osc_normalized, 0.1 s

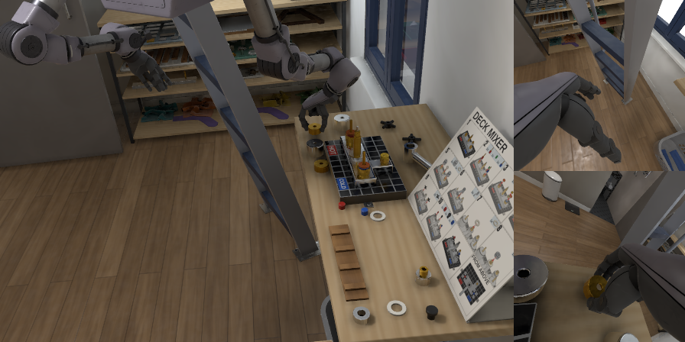R 421 -146 34, 0 -1 -100, -15 99 -1, 37, tips 15 21 124, 23 72 125, 5 73 125, -11 40 62, -27 38 56. L 158 250 219, 9 -53 -84, -70 -63 33, 96, tips 15 12 123, 26 -105 124, 5 -106 125, -16 -106 122, -40 -102 103. Base. Camera -828 -941 867, 63 54 -56, 60 -80 -10

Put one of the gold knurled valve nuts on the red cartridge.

[-0.016, -0.050, 0.126, 0.000, 0.000, 0.000, 0.55, 0.005, 0.012, -0.006, 0.000, -0.006, 0.000, 0.000, -0.012, 0.000, 0.000, 0.000, -0.011, 0.000, 0.000, 0.000, 0.000, 0.000, 0.000, 0.000, 0.000, 0.000, -1.00, 0.000, 0.000, 0.000, 0.000, 0.000, 0.000, 0.000, 0.000, 0.000, 0.000, 0.000, 0.000, 0.000, 0.000, 0.000, 0.000, 0.000, 0.000]
